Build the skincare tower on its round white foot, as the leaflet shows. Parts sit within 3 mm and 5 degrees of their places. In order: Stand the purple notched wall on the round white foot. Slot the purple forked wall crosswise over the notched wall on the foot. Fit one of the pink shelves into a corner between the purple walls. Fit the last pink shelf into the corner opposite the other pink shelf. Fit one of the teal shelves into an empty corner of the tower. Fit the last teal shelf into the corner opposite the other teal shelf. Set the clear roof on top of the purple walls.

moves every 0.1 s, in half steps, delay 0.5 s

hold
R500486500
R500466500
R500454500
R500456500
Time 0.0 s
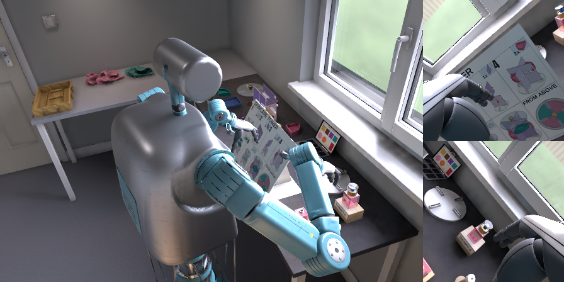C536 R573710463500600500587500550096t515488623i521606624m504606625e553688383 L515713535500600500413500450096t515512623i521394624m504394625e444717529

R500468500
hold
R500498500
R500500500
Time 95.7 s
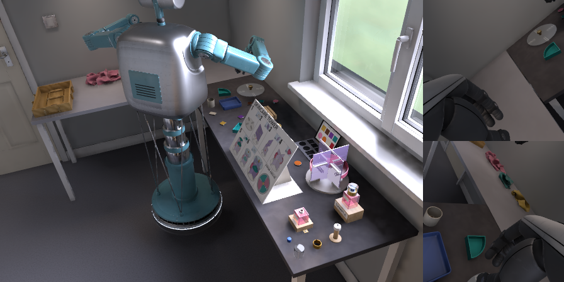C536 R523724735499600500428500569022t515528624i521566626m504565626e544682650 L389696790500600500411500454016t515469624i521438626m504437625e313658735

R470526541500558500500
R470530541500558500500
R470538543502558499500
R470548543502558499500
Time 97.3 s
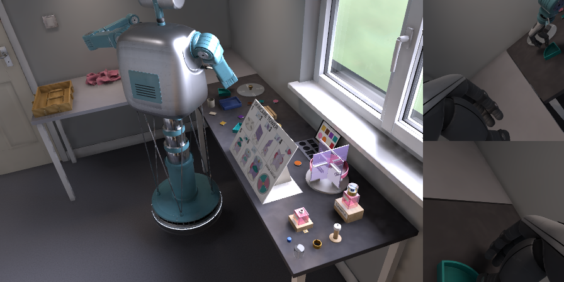C536 R499759767500600500565501576022t515528624i521566626m504565626e501705677 L389696790500600500411500454016t515469624i521438626m504437625e313658735

hold
hold
R502500499
hold
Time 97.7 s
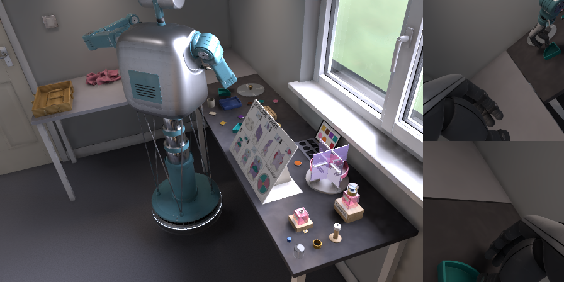C536 R499760767500600500566500575022t515528624i521566626m504565626e501705677 L389696790500600500411500454016t515469624i521438626m504437625e313658735

R502500499
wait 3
R501512502t501503499i500497499m500499499
R503524501t501507499i500494499m500497499
R503530501t500502500i500498500m500499500
R500530500t500505499i500497499m500498500
R500528500t500498501i500502501m500500501
R500524500i500501500
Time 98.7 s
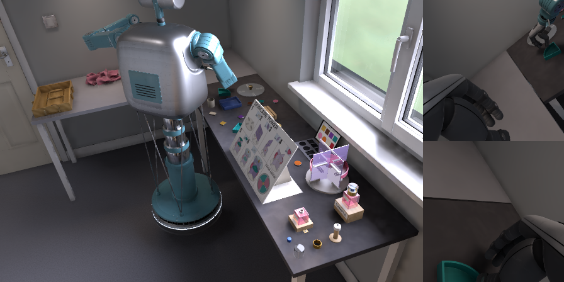C536 R499760767500600500566500575022t515528624i521566626m504565626e501705677 L389696790500600500411500454016t515469624i521438626m504437625e313658735

R500514500t500497501
hold
hold
R500500500t500503500i500498500m500496499
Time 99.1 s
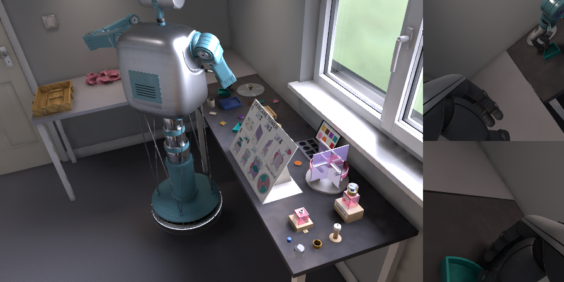C536 R500766767500600500566500575015t515532624i521562625m504563625e499705677 L389696790500600500411500454016t515469624i521438626m504437625e313658735

Rt500505500i500496500m500494499
Rt500505500
Rt500505500i500496500m500495500
Rt500505500i500496500m500496500
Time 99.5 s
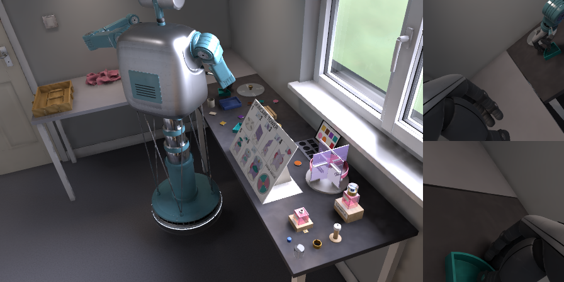C536 R500769767500600500566500575018t515530624i521563625m504563626e498705678 L389696790500600500411500454016t515469624i521438626m504437625e313658735

Rt500505500i500496500m500496500
Rt500505500i500495500m500495500
Rt500505500i500495500
Rt499500500i500495500m501500500
Rt500506498i500498499m501499499
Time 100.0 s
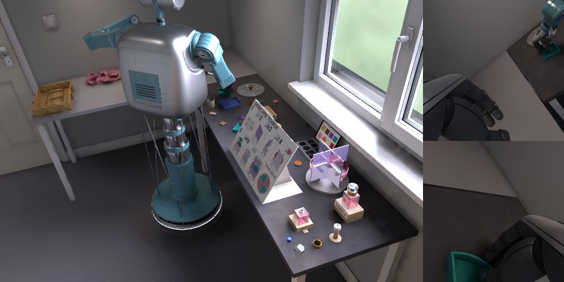C536 R500769767500600500566500575008t515535624i521559625m504557625e498705678 L389696790500600500411500454016t515469624i521438626m504437625e313658735

Rt501511496i500496497m501497498
Rt501515494i500494496m500496498
R500498500
R500486500t501512495i499492497m500495498
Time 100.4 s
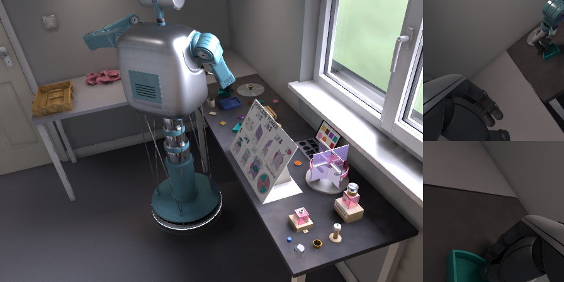C536 R500769767500600500566500575000t515539625i521554626m504553626e498705678 L389696790500600500411500454016t515469624i521438626m504437625e313658735

R500474500t501512496e515496499
R500466500
R500462500
R500456500
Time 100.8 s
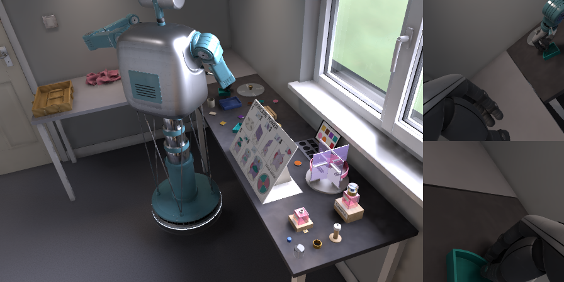C536 R500769767500600500566500575000t516541624i521554625m504553625e498705678 L389696790500600500411500454016t515469624i521438626m504437625e313658735

R500450500
R500452500
R500460500
R500478500
